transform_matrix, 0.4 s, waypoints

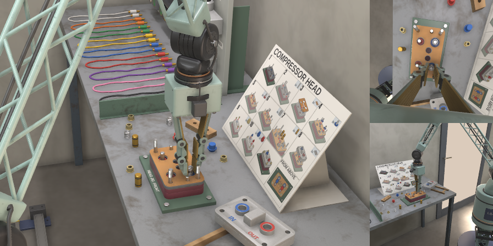R 57 -686 79, 0 0 -100, -65 -76 0, 18. Base. Camera -591 392 930, 45 -74 -50, -84 -54 3
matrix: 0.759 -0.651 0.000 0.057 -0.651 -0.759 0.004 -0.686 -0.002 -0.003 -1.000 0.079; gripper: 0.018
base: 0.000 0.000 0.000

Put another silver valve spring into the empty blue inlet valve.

matrix: 0.759 -0.651 0.000 0.057 -0.651 -0.759 0.004 -0.686 -0.003 -0.003 -1.000 0.080; gripper: 0.033
